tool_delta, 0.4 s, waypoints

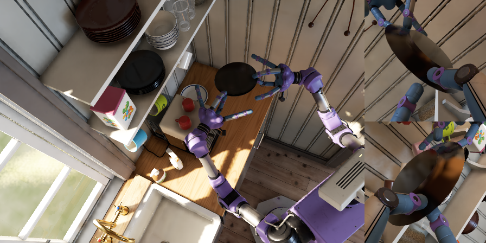R 182 1146 763, -99 -15 1, 15 -99 0, 0, tips 0 -9 175, 116 0 177, 0 9 179, -129 0 171. L 26 1148 674, 55 -5 84, 3 100 4, 15, tips 0 18 179, 146 0 158, 0 -17 179, -146 0 157. Camera 2530, -14 89 43, 99 15 0

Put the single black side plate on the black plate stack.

R500501500499500500500t500507496i500500500m501463468r500500500 L500503517500500500501i500500500m500500500r500500500
